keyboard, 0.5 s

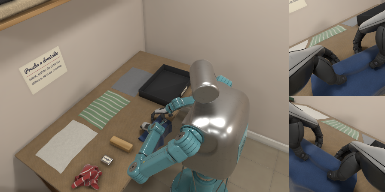R 25 1188 1007, -22 94 -26, -84 -5 55, 45, tips 16 17 125, 21 76 125, 4 77 125. L -30 1188 937, 15 94 31, 84 5 -55, 48, tips 15 -16 125, 21 -77 126, 4 -79 126. Base. Camera 2006, -4 68 74, 100 6 0

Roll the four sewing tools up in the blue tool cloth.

R> a2 r12 w1 k4 l6 x15 L> r12 k4 l6 x16
